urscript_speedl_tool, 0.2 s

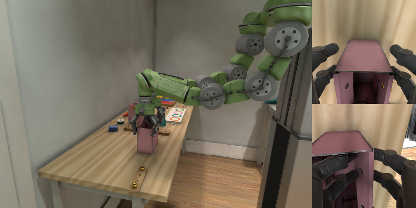R 7 372 1028, 18 98 -3, 97 -18 -17, 15, tips 19 -16 145, 18 15 145, -18 15 144, -18 -16 146. L -47 372 903, 0 100 0, -99 0 17, 72, tips 19 44 147, 18 -44 147, -18 -46 146, -18 45 146. Base. Camera 487, 1 25 97, 100 -2 0

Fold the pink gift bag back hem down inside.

speedl(in_tool([0.001, 0.012, 0.021, 0.06, -0.03, -0.01]), a=5) # right
rq_move(255) # right
set_thumb([0.000, 0.006, -0.003]) # right
set_index([0.000, -0.017, -0.006]) # right
set_middle([0.000, -0.007, -0.003]) # right
set_ring([0.000, 0.013, -0.003]) # right
speedl(in_tool([0.000, 0.000, 0.000, 0.00, 0.00, 0.00]), a=5) # left
rq_move(108) # left
set_thumb([0.000, 0.000, 0.000]) # left
set_index([0.000, 0.000, 0.000]) # left
set_middle([0.000, 0.000, 0.000]) # left
set_ring([0.000, 0.000, 0.000]) # left
set_base([0.000, 0.000, 0.00])
